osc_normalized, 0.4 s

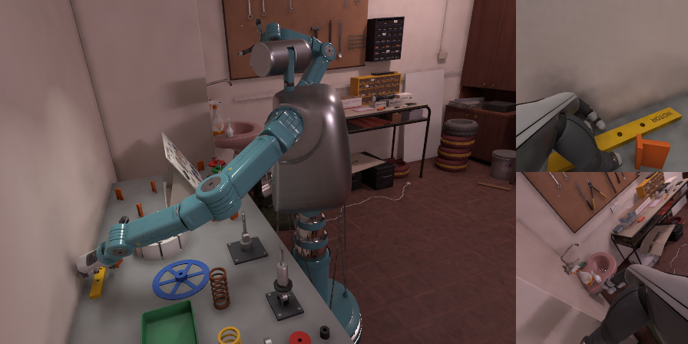R 331 -432 565, 93 -9 -36, -24 -90 -38, 96, tips 15 -12 123, 21 106 124, 4 106 125. L 603 518 26, 27 -48 -83, -87 -50 0, 28, tips 15 -17 125, 15 -77 125, 6 -43 74. Base. Camera -64 1157 624, 21 -90 -38, -98 -20 -7

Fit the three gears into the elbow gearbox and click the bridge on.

[0.000, 0.000, 0.000, 0.000, 0.000, 0.000, -1.00, 0.000, 0.000, 0.000, 0.000, 0.000, 0.000, 0.000, 0.000, 0.000, 0.024, -0.033, -0.068, 0.000, 0.000, 0.000, 0.41, 0.000, 0.000, 0.000, 0.000, 0.000, 0.000, 0.000, 0.000, 0.000, 0.000, 0.000, 0.000]
